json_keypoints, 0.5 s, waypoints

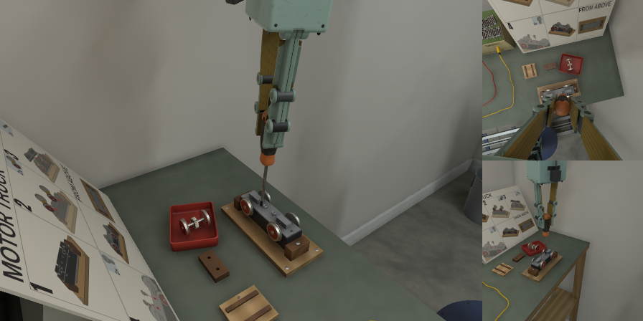R 656 -442 227, 4 -4 -100, -36 -93 3, 32. Camera 977 -64 477, -48 -69 -54, -82 57 0
{"arm": {"points": [650.7, -437.1, 346.9, 664.9, -418.3, 226.5, 646.3, -466.5, 227.8]}}

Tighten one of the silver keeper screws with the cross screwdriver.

{"arm": {"points": [648.7, -440.2, 349.6, 653.6, -432.5, 229.5, 657.5, -452.2, 230.1]}}
